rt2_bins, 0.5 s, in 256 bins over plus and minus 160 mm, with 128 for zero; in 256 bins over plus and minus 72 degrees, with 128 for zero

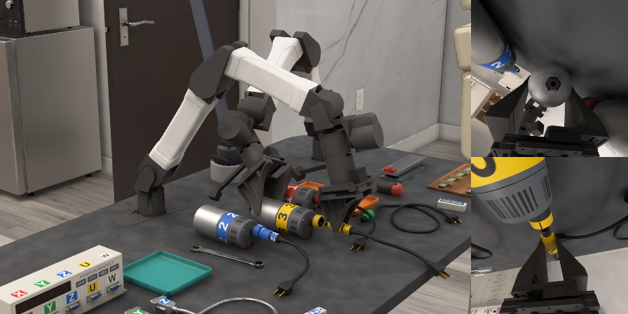R 478 -134 46, 31 4 -95, -8 100 2, 21. L 302 -166 33, 80 -17 -58, -8 92 -38, 65. Camera 1443 -1304 661, -70 65 -30, 68 74 -1

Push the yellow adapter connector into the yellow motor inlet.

0 124 129 128 126 128 129 219 128 128 128 128 128 128 67
